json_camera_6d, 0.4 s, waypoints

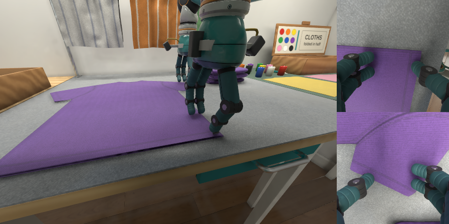R 65 -128 474, 1 89 46, -26 -45 86, 49, tips 0 -34 145, 12 32 146, -12 32 146. L 70 5 230, -1 88 48, 26 46 -85, 49, tips 0 34 146, 12 -33 147, -12 -33 147. Base. Head -15 28. Camera 919, 0 -88 -47
{"right": {"position": [0.065, -0.128, 0.474], "rotation": [-0.967, 0.126, -0.223, -0.256, -0.446, 0.858], "gripper": 0.049, "thumb": [0.000, -0.034, 0.145], "index": [0.012, 0.032, 0.146], "middle": [-0.012, 0.032, 0.146]}, "left": {"position": [0.070, 0.005, 0.230], "rotation": [0.965, -0.118, 0.232, 0.260, 0.461, -0.848], "gripper": 0.049, "thumb": [0.000, 0.034, 0.146], "index": [0.012, -0.033, 0.147], "middle": [-0.012, -0.033, 0.147]}, "base": [0.000, 0.000, 0.000], "head": [-0.263, 0.489]}

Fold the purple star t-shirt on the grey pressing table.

{"right": {"position": [0.065, -0.121, 0.479], "rotation": [-0.967, 0.126, -0.223, -0.256, -0.446, 0.858], "gripper": 0.050, "thumb": [0.000, -0.034, 0.145], "index": [0.012, 0.033, 0.146], "middle": [-0.012, 0.033, 0.146]}, "left": {"position": [0.069, 0.013, 0.234], "rotation": [0.965, -0.119, 0.232, 0.261, 0.461, -0.848], "gripper": 0.050, "thumb": [0.000, 0.034, 0.146], "index": [0.012, -0.033, 0.147], "middle": [-0.012, -0.033, 0.147]}, "base": [0.000, 0.000, 0.000], "head": [-0.263, 0.489]}
